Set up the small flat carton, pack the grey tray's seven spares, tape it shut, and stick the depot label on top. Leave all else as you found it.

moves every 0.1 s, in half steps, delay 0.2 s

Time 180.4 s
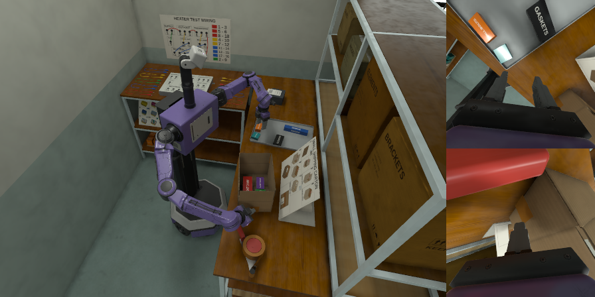C546 R536799429558559557446475581000e430758436 L560778574501600500539499408053e545738653

L511560601500554500500
L510558598500554500500
L509554595502554501500
L508550593502554501500
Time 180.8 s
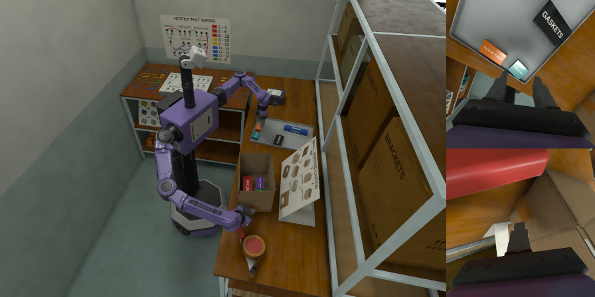C546 R536799429558559557446475581000e430758436 L562788590501600500511500401053e531745666

L509544591502554501500
L507536579500548500500
L504526565500538500500
L502516545500526500500
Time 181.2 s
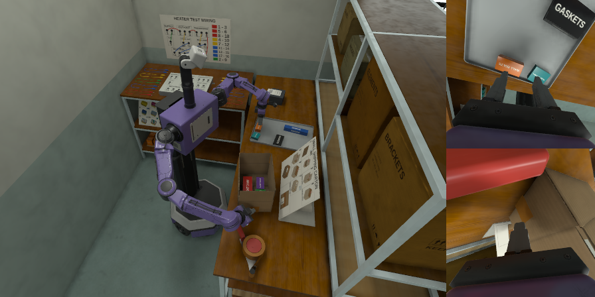C546 R536799429558559557446475581000e430758436 L563795605500600500482500402053e517751672

hold
L502504510502506501500
L501500503
L500500500
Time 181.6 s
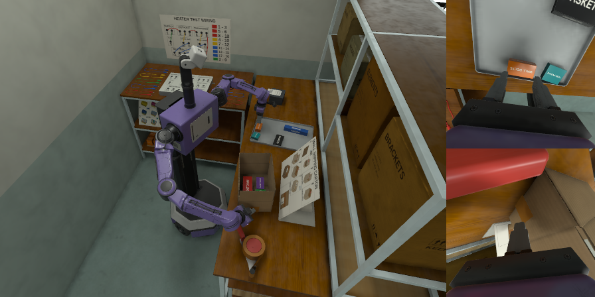C546 R536799429558559557446475581000e430758436 L564798612500600500468500405053e509755674

hold
hold
L498520499500502500539
L498542499
L498560499500504500500
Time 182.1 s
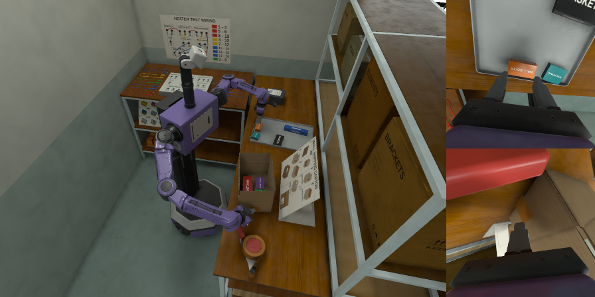C546 R536799429558559557446475581000e430758436 L564798612500600500468500405053e509755674

L500566500
L500562500
L500556500
L500548500
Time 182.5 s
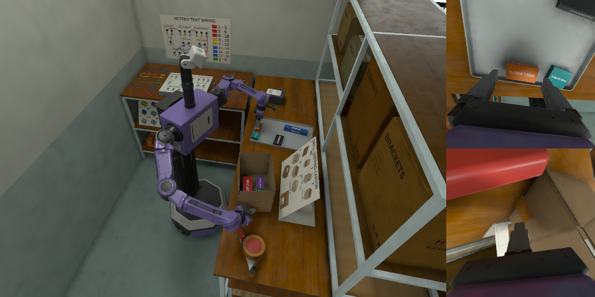C546 R536799429558559557446475581000e430758436 L564805612500600500467500406092e508756674

L499542502
L499530502
hold
hold
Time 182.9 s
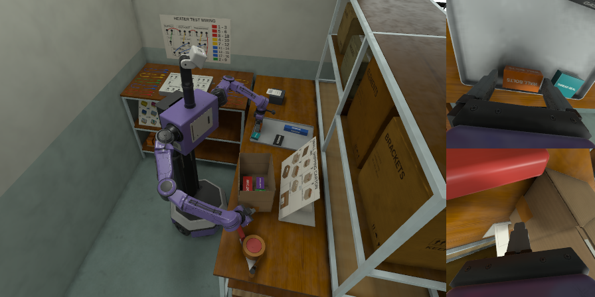C546 R536799429558559557446475581000e430758436 L564814612500600500466500406092e507758674

hold
hold
L500500500500500500476
hold
